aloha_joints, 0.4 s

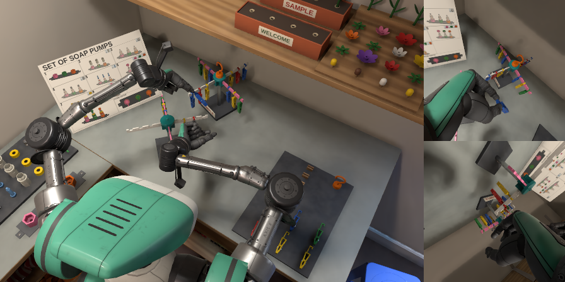R joints 108 16 -88 112 35 -100 -17, 539 3 252, 76 -62 -18, 46 71 -53, 10, tips 15 29 124, 16 65 125, 6 43 74, -10 40 66, -21 39 59. L joints 114 45 -78 91 80 -75 112, 646 115 321, 24 -71 -66, -69 -60 39, 1, tips 15 -34 124, 17 -56 125, 7 -45 63, -10 -42 56, -22 -42 51. Torso joints 178. Base. Camera -103 -246 1181, 54 20 -82, 35 -94 0
[1.990, 0.780, -1.358, 1.584, 1.391, -1.309, 1.954, 0.01, 0.015, -0.034, 0.124, 0.017, -0.056, 0.125, 0.007, -0.045, 0.063, -0.010, -0.042, 0.056, -0.022, -0.042, 0.051, 1.892, 0.283, -1.529, 1.959, 0.612, -1.748, -0.296, 0.10, 0.015, 0.029, 0.124, 0.016, 0.065, 0.125, 0.006, 0.043, 0.074, -0.010, 0.040, 0.066, -0.021, 0.039, 0.059, 0.178, 0.000, 0.000, 0.000]

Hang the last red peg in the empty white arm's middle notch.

[2.023, 0.583, -1.448, 1.321, 1.355, -1.447, 1.668, 0.00, 0.017, -0.044, 0.121, 0.017, -0.047, 0.122, 0.007, -0.045, 0.063, -0.010, -0.043, 0.055, -0.021, -0.041, 0.051, 1.632, 0.655, -1.163, 2.151, 1.149, -1.707, -0.201, 0.10, 0.015, 0.029, 0.124, 0.015, 0.064, 0.125, 0.006, 0.043, 0.074, -0.010, 0.040, 0.066, -0.021, 0.039, 0.059, 0.179, 0.000, 0.000, 0.000]
